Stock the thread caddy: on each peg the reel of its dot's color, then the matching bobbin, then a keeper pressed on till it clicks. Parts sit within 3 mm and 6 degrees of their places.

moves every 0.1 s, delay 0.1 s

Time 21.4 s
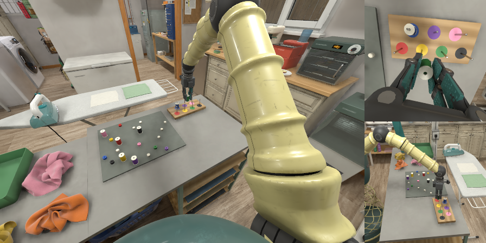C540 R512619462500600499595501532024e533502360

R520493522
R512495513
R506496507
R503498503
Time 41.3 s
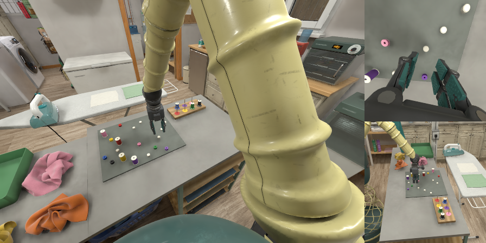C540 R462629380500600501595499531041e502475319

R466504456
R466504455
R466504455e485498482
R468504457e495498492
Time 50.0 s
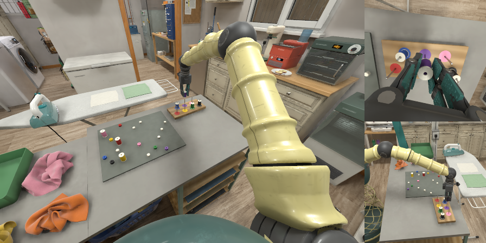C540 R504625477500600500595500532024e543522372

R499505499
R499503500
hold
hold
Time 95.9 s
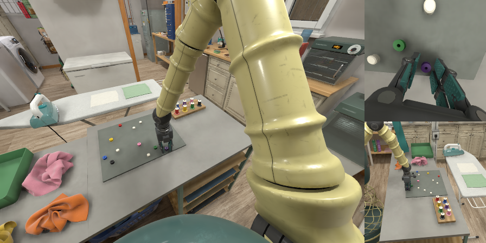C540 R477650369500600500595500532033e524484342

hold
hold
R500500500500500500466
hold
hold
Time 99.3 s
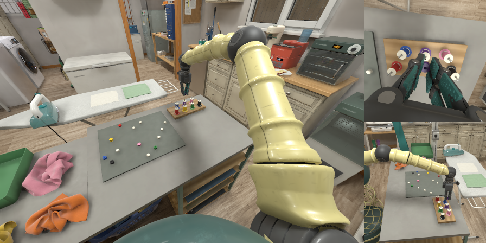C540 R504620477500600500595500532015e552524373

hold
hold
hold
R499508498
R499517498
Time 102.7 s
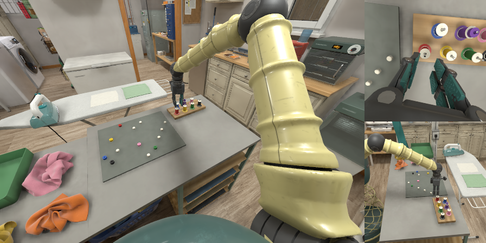C540 R490627442500600501595500532034e552502361

R478509450e489481487
R479509451e486482487
R479509450e484484487
R479510450e482485486
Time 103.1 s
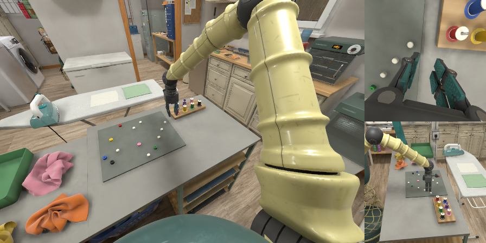C540 R481631420500600501595500532034e546494355

R479510450e480486486
R479509451e479487486
R478509450e476487486
R479509451e474488485
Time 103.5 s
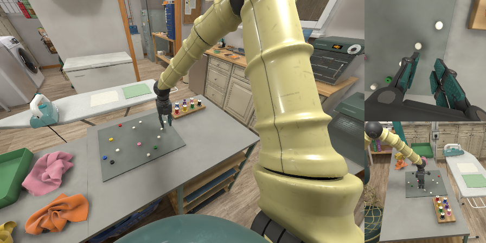C540 R472635399500600500595500532034e536488348

R479509452e473490485
R481509454e474492485
R483508458e476493486
R487506470
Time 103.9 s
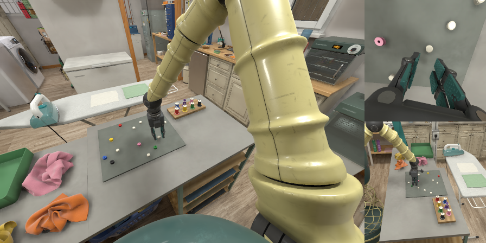C540 R464639378500600500595500532034e524483341

R492504482
R496502491
R498501495
hold
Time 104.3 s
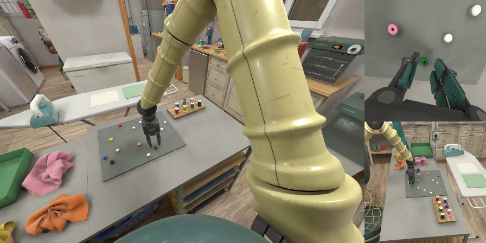C540 R461641371500600500595500532034e520483339

hold
hold
hold
hold
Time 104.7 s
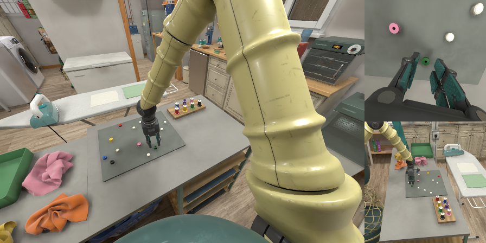C540 R460641371500600500595500532034e520483339

R500510500
R501519500
R500520500
R500515500
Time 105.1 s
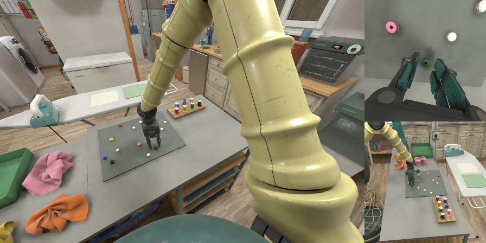C540 R461646371500600500595500532034e517486341

R500509499
R500505500
hold
hold
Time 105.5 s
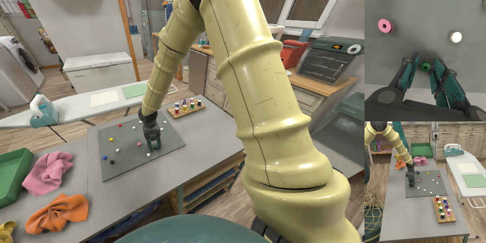C540 R461650371500600500595500532034e515488342

hold
R500500499500499500466
hold
hold
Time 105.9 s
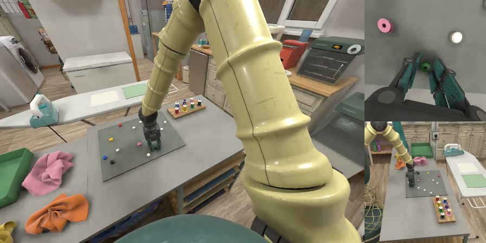C540 R461650371500600500595500533017e515488342

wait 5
R500500500
hold
hold
R503490505
R508480513
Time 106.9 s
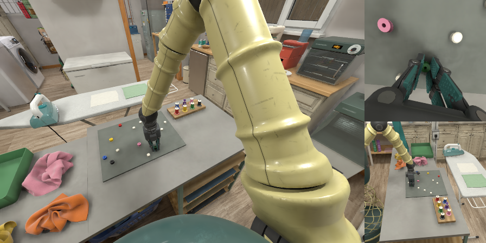C540 R461648371500600500595500533016e516487342

R517477527e535494506
R525481539e541501513
R528486546e541506515
R529488549e537508514
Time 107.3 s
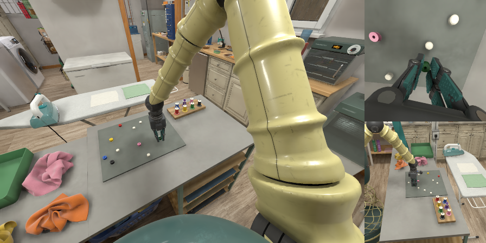C540 R470640386500600499595501533016e532487346

R529488548e534509513
R529488547e531509512
R529489547e529510511
R529489547e528511511
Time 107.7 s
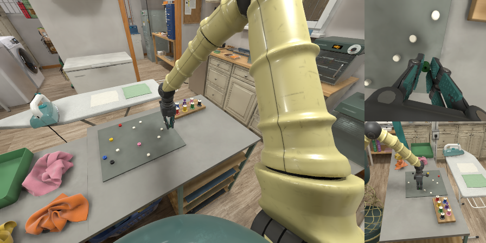C540 R483635407500600499594501533016e547491352

R529488547e526513510
R528488547e523513510
R528488547e521514510
R529488548e519515510
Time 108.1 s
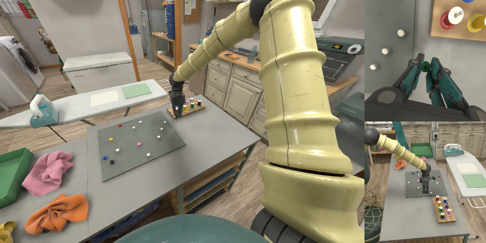C540 R495630428499600499594501533016e558498357

R529489547e516517511
R529489547e514517511
R528489547e511518511
R528489546e508520512
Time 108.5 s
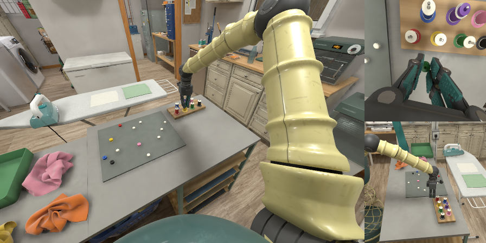C540 R508625449499600499594501533016e565506362

R527488544e506520511
R525489541e504519511
R518493530e501515509
R510495519e500510506
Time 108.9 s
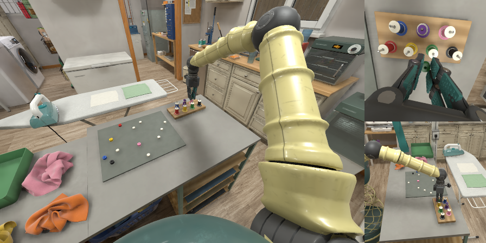C540 R518621466499600499594501533016e567514367

R505497509
R502497504
R501499501
hold
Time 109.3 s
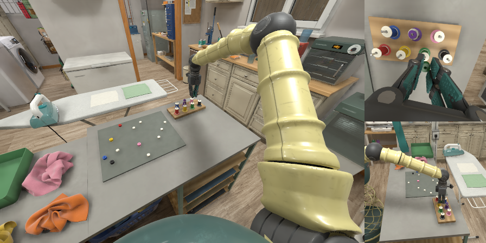C540 R520620469500600500594500533016e567515368

R499500500
hold
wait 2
R499509498500501500500
R498517498
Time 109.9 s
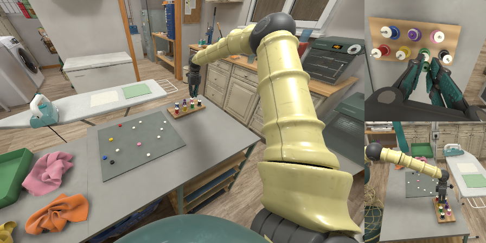C540 R520621469500600500594500533016e567516368

R498520499
R499517499
R500513499
R500510499
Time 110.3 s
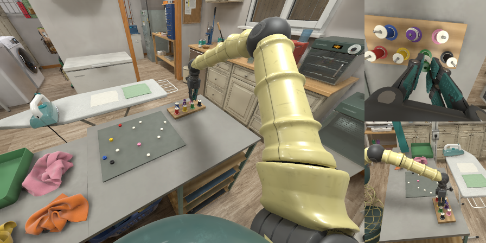C540 R519629468500600500595500532016e566519370

R499510500
R500512500
R500509500
R500504500
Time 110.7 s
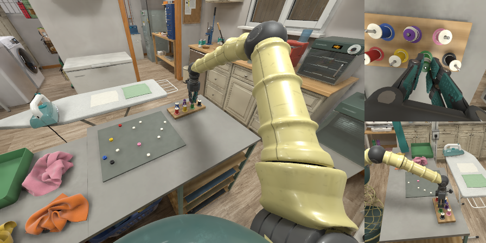C540 R519634468500600500595500532016e565521371

R499501499
hold
hold
hold
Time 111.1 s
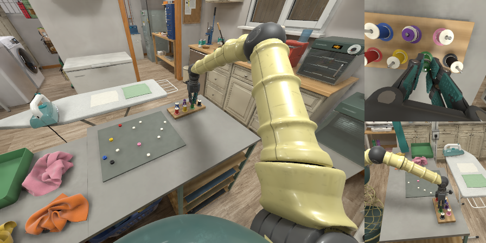C540 R519635468500600500595500532016e565521371

R500499500500500500517
hold
hold
hold
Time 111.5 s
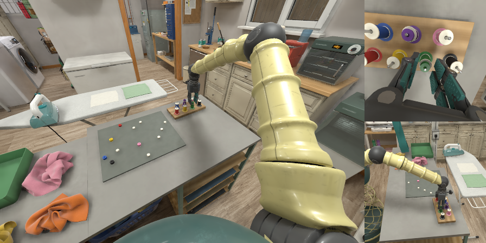C540 R519635468500600500595500532033e565521371

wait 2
R500487499
R498475498e504488493
R492464491e503480489
R484463482e500474486
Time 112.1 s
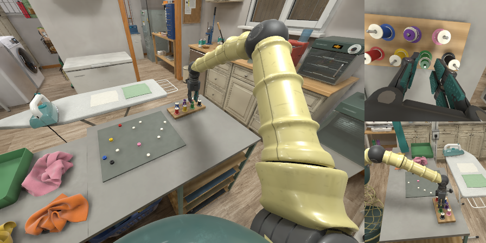C540 R519628468499600500595500532033e566516368

R473477471e495473485
R466495463e490477487
R463507460e486481489
R463509461e484483491
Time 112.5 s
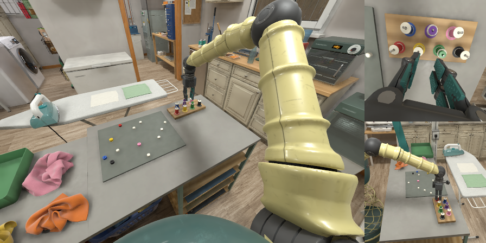C540 R507621455500600500595500532033e562506363

R463509460e483485492
R463510460e481487492
R464510460e479488492
R463510460e478488492
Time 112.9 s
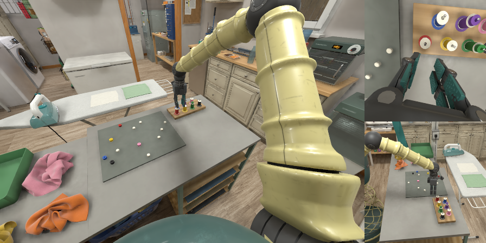C540 R491625438500600500595500532033e553499359

R463510460e476489492
R463510460e474490492
R463509460e474491491
R463509460e472492491
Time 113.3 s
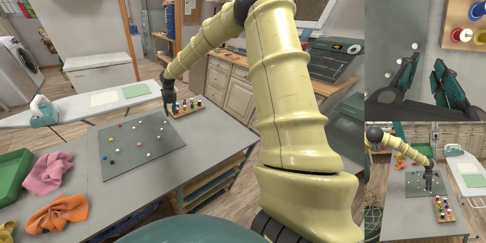C540 R476630420500600500595500532033e542495355

R464510460500500500500e471493491
R464510460
R464510460
R464510461
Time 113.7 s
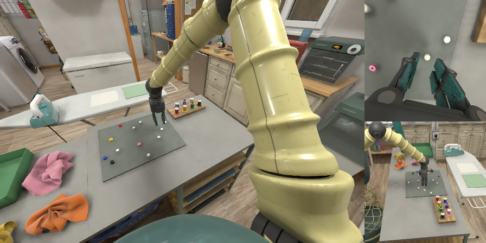C540 R460634403500600501595499532033e528492350

R463510460
R464510461e469499489
R466510463
R469509466
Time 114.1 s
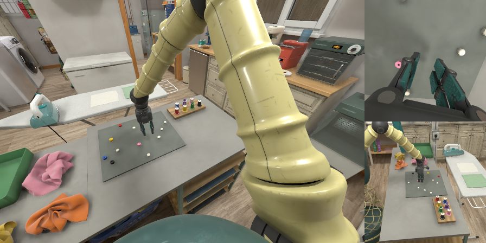C540 R445638386501600501595499532033e513491345

R478506476
R486503484
R494501492
R497501496
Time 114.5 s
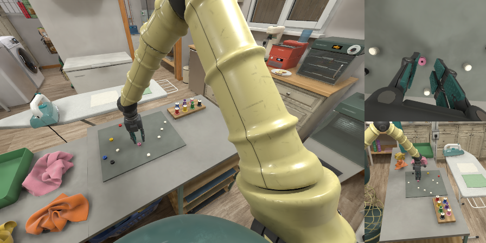C540 R437641377501600500595499532033e506491341

hold
hold
hold
R500510501
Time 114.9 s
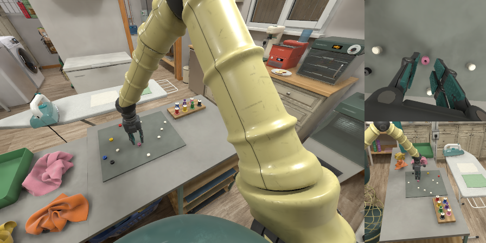C540 R436641376500600500595500532033e506491341

R500520501
R499521500
R500515500
R500509499
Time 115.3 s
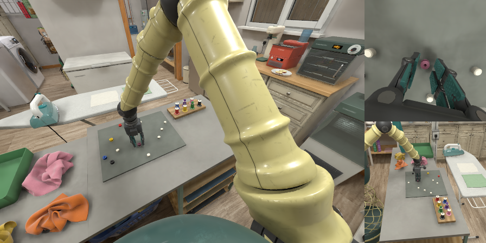C540 R436648376500600500595500532033e502495343

R500505499
R500502500
hold
hold
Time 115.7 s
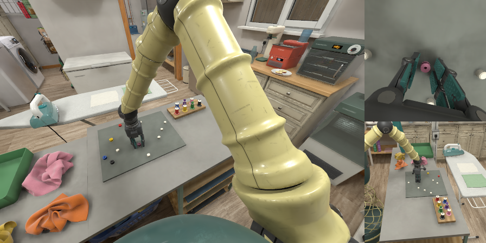C540 R436650376500600500595500532033e501496344

R500499500500500500467
hold
hold
hold
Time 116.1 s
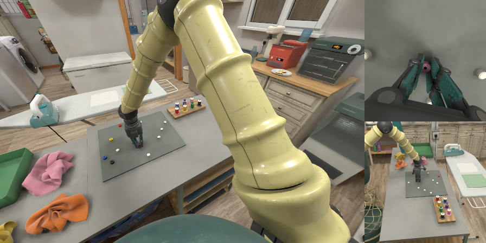C540 R436650376500600500595500532016e501496344

hold
hold
R504490504e512496503
R509480511e521492503
R519477524
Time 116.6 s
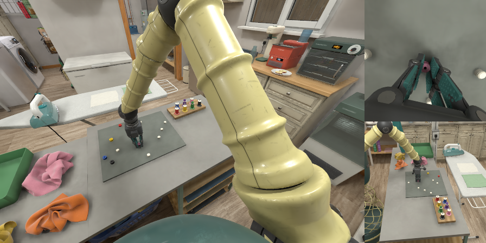C540 R437647378500600500595500532015e506494344

R527481536
R532484543
R534486545
R534487543e536505515
